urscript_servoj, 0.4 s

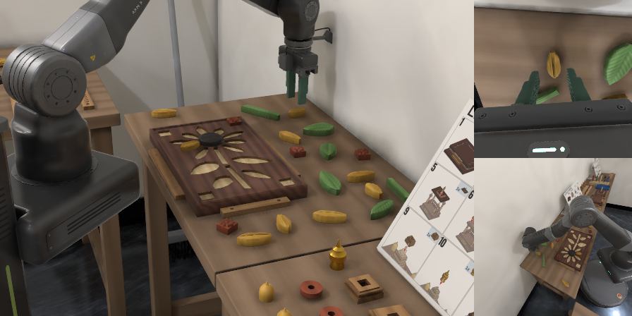R joints 15 62 56 0 62 17, 677 -231 55, 1 0 -100, -52 -85 -1, 41. Torso joints 424. Camera -822 -928 679, 78 45 -44, 50 -86 0
servoj([0.2605, 1.0815, 0.9690, 0.0041, 1.0830, 0.2893])
rq_move(160)
set_torso([0.424])

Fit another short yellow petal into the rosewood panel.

servoj([0.2614, 1.1230, 0.9801, 0.0044, 1.0314, 0.2880])
